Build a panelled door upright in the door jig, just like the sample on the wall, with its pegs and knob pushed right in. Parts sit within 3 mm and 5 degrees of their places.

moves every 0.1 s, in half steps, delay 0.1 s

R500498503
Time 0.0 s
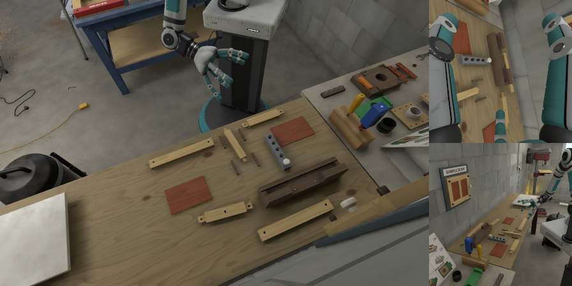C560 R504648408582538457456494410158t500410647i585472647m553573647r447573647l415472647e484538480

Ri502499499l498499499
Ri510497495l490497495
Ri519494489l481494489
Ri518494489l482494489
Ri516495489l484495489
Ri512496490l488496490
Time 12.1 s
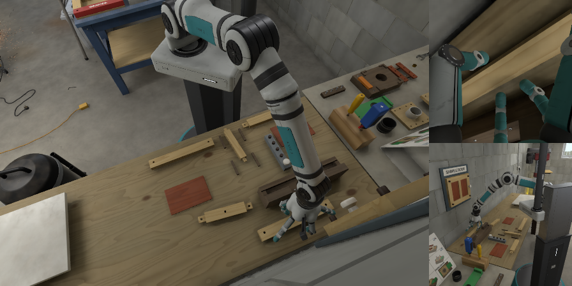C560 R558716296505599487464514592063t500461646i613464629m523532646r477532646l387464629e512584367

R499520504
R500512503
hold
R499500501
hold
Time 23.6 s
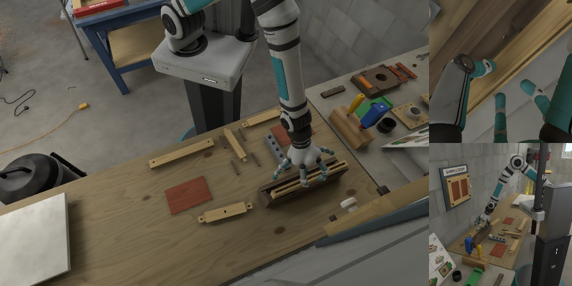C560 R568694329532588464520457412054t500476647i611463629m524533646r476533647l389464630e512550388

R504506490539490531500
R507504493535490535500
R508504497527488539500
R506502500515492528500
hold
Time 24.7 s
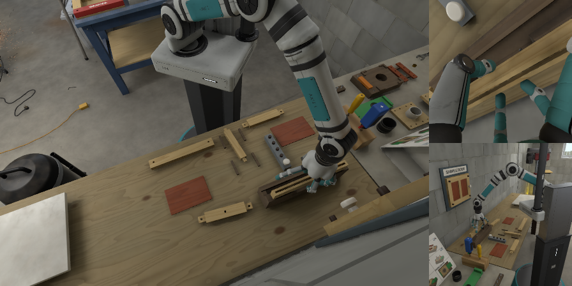C560 R570696328500600500536500407054t500476647i611463629m524533646r476533647l389464630e518563382

hold
hold
Rt500508501m497496501r503496501
hold
Rm497496501r503496501
Rt500509499m497496501r503496501
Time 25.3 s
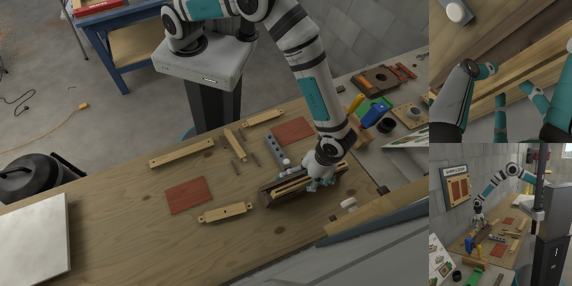C560 R570696328500600500536500407047t500481648i611463629m522531647r477531647l389464630e518563382

Rm497496501r503495501
Rm497495501r504495500
Rm496494499r505494499
Rt500503499m495493499r505493499
Rm495493498r505493498
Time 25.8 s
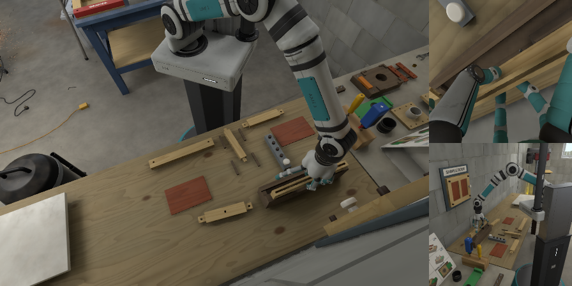C560 R570696328500600500536500407033t500489647i611463629m518525648r482525648l389464630e518563382

Rt500505498m495493498r505492498
Rt500506496m495492497r505492497
Rt500508495m495491496
Rt500509494m495490496
R499494501t500510494m495489495
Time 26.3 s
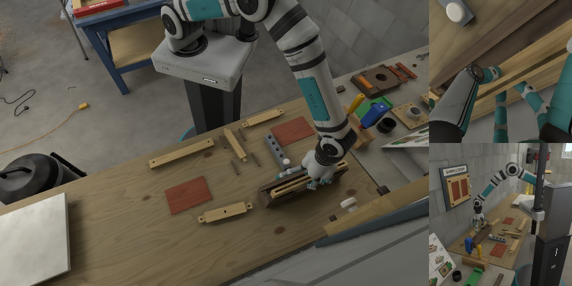C560 R570696328500600500536500407027t500488647i611463629m515521648r485522648l389464630e518563382

R499488504
R496488510
R492490517
R491494522
R491496522
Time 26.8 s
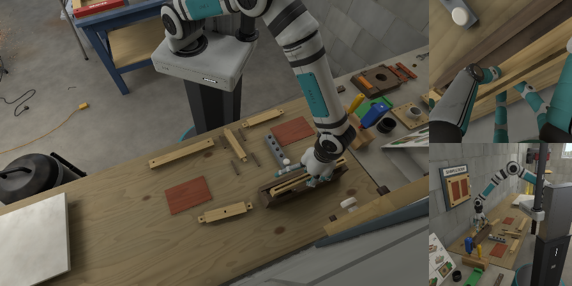C560 R569694330500600500536500407026t500488647i611463629m515521648r486522648l389464630e517561383

R492498517
R495498512
hold
hold
hold
hold
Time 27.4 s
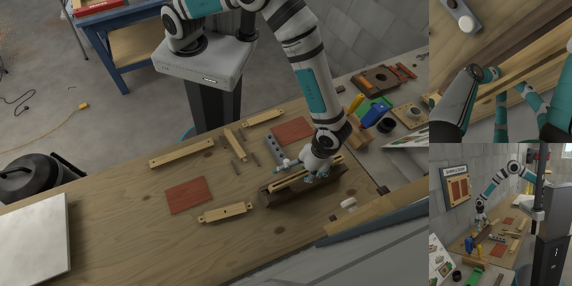C560 R568694334500600500536500407026t500488647i611463629m515521648r486522648l389464630e517559385

hold
R496498502
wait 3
R500500503497504500500
R500502503497506500500
R500506503497504500500
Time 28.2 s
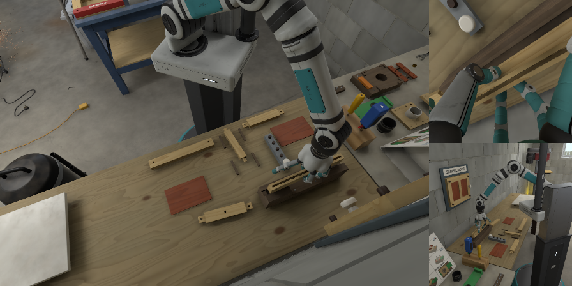C560 R568695333500600499535499406026t500488647i611463629m515521648r486522648l389464630e517559385

R499512501
R497518503
R499520501
R499518501
R499518501
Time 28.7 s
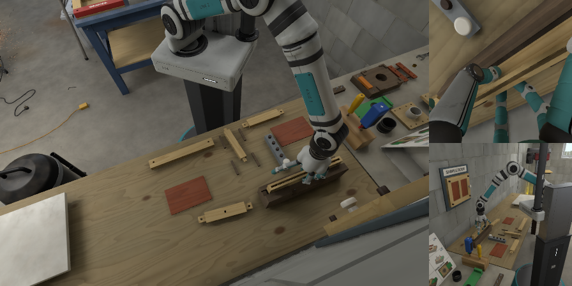C560 R568699334500600498533498406026t500488647i611463629m515521648r486522648l389464630e518561384

R499516501
R499514501
R499514501
R499512501
hold
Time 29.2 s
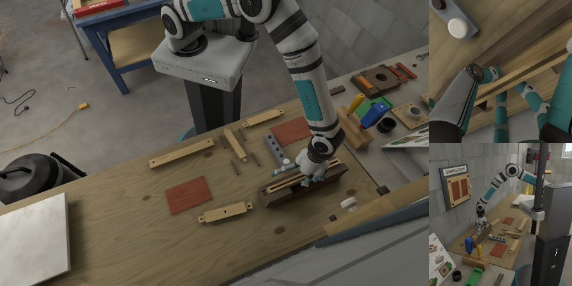C560 R568704333500600498533498406026t500488647i611463629m514521647r486522648l389464630e519565382

hold
hold
Rt500493499m503504499r497504499
hold
Rt500493499
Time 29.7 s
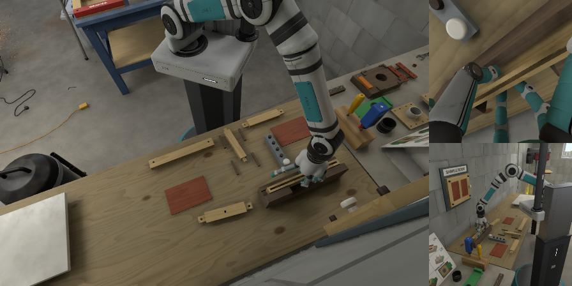C560 R568705333500600498533498406029t500486646i611463629m515522647r486523647l389464630e520565382

Rt500491500m504505500r495506501
Rt500494501m505506501
Rt500497501r496504500
Rm503503500
Rt500501500
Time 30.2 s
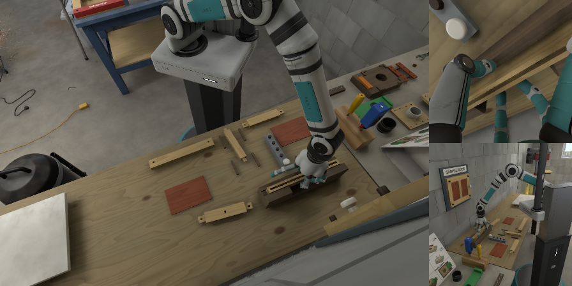C560 R568705333500600498533498406046t500476646i611463629m520528647r480529648l389464630e520565382

Rr499500499
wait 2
R499486501
R499472501
R497460503
R497456503
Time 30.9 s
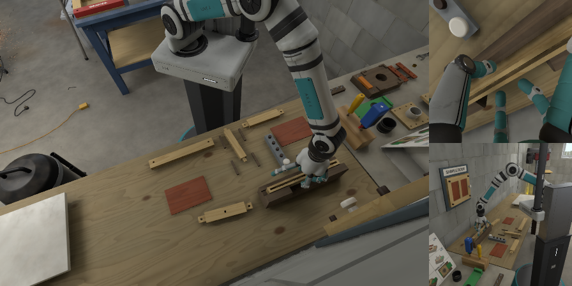C560 R568701333500600498533498406048t500477646i611463629m522529647r479529646l389464630e519563383

R499454501
R499460501
R499476501
hold
R499498501
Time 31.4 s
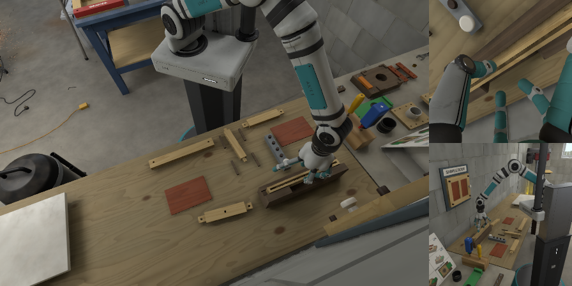C560 R568692334500600498533498406048t500477646i611463629m522529647r479529646l389464630e516557386

hold
R496498502500504500500t500491500i499501502m497496500r502496500l501501502
R484498494497522494500t500488500m499499500r500499500
R468498481495546490500t500485500i500500501m502502500r498502500l501500501
R452498472494568486500t500489500i501499499m504505500r496505500l498499499
R442496468491584481500
